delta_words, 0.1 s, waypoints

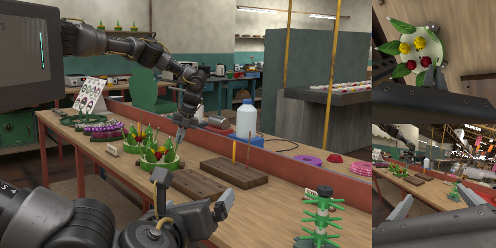R 24 275 564, 37 7 93, 88 -35 -33, 110. L -30 418 1468, -29 96 -3, 95 29 10, 6. Camera 1397, 0 23 97, 100 -1 0

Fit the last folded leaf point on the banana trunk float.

R left 1 near 1 cw 1 L up 2 tipaway 0 open 1
